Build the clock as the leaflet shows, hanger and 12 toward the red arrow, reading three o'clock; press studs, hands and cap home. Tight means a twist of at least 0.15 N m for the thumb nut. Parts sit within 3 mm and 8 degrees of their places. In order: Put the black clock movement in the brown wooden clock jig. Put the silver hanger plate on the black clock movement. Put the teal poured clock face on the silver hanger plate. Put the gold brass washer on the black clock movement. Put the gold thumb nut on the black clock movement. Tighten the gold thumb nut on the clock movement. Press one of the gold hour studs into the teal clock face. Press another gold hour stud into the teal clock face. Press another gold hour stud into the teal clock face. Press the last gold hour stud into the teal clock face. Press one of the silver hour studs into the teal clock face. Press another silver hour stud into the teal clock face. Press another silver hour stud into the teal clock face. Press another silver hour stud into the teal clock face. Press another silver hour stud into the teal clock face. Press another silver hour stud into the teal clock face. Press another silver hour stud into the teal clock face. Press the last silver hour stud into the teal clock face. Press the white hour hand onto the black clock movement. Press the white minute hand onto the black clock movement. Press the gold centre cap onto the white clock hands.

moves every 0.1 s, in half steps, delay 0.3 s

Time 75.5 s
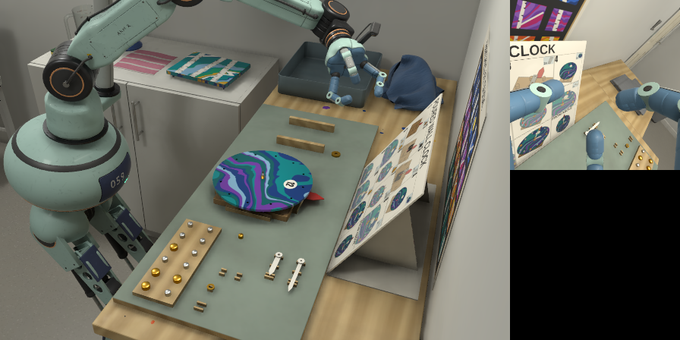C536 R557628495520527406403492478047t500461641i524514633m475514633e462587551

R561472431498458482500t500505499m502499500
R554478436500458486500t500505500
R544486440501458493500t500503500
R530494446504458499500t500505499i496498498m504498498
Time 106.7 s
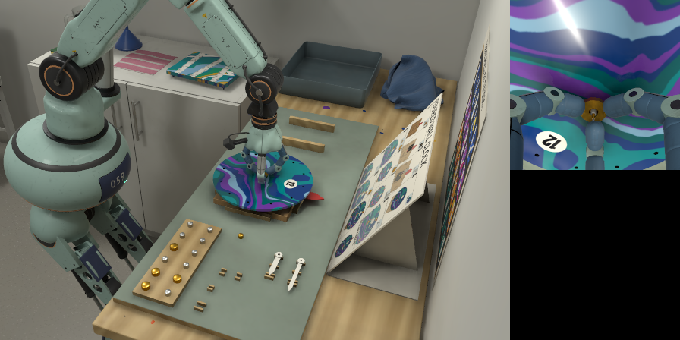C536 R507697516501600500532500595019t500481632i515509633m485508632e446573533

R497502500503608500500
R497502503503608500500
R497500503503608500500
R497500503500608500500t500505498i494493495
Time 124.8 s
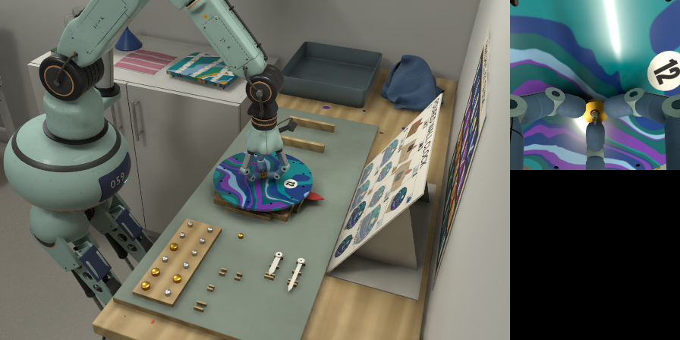C536 R506697515501600500493500400019t500482632i515509632m485509632e446574533

R500500503500610500500
R500500503501608499500
R500500503501610499500
R500500503500586500500
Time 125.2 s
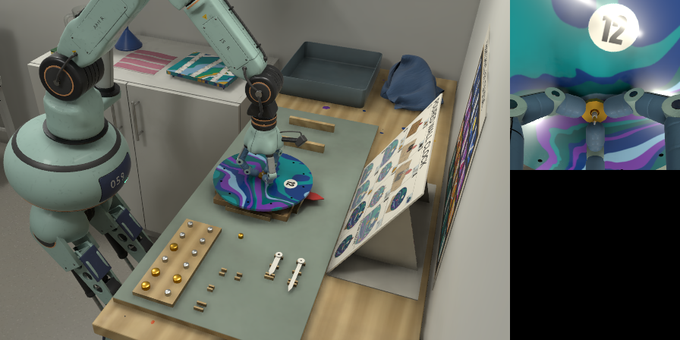C536 R506697515500600500422500437019t500482632i515509632m485509632e447574533

R500500503500542500500
hold
hold
Rt500503499i493499497m505496497
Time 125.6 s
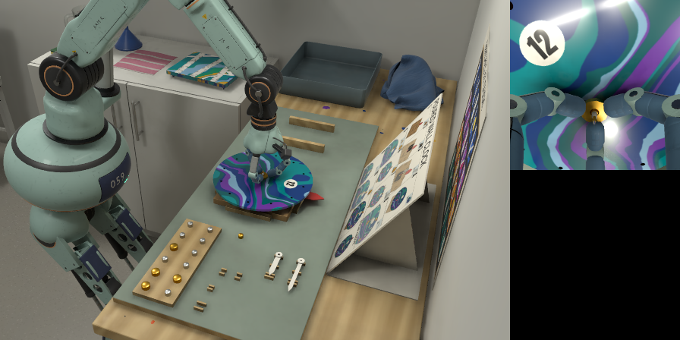C536 R506697515500600500400500497019t500482632i515509632m485509632e446574533

Rt500501500i498500499m502499499
Rt500499500i501501500m499501500
Rt500496500i503502500m497502500
Ri503502500m496502500
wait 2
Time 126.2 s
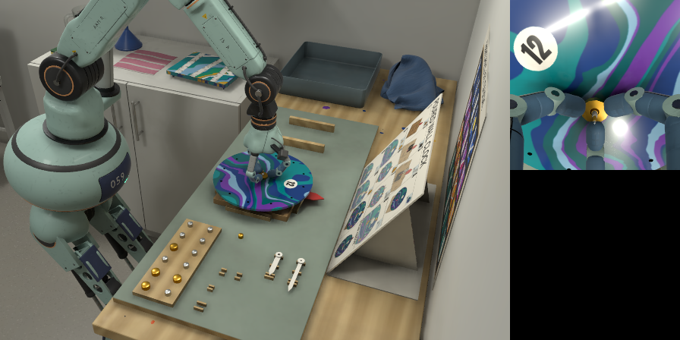C536 R506697516501600500400501502021t500480632i517509632m485509632e446574533

Rm498501500
R501500499500498500500
R501502499500484500500
R500504500500466500500
R500502500500436500500i501501500
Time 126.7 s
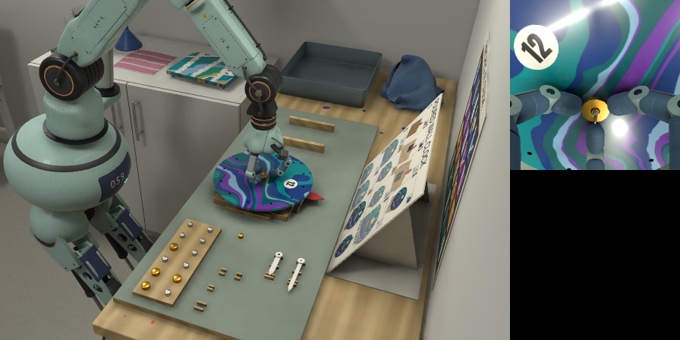C536 R506697516501600500400501502028t500477632i519511632m481511632e446574533

R500502500499408501500
R500500500499396501500
R500500500500394500500
R499500499500394500500
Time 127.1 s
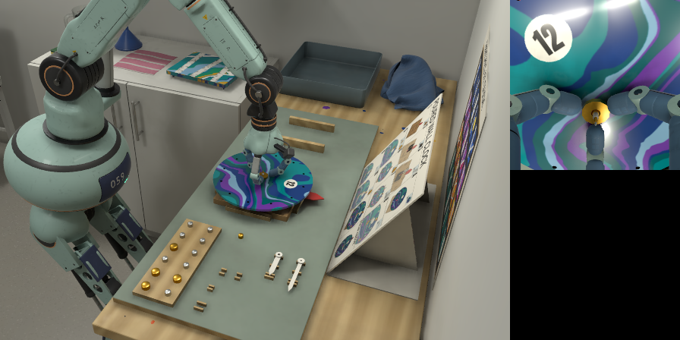C536 R506698516500600500406500466029t500477632i519511632m481512632e447574533

R499500499499394499500
R500500500499394499500
R500500500499394501500
R500500500499394501500
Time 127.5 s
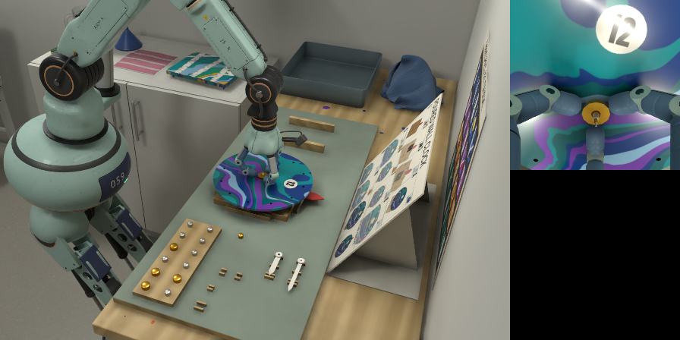C536 R506698515500600500459500409029t500477632i520511632m481512632e447574533

R501500501500394500500
R500500500500396500500
R500500500499394501500
R500500500497394500500
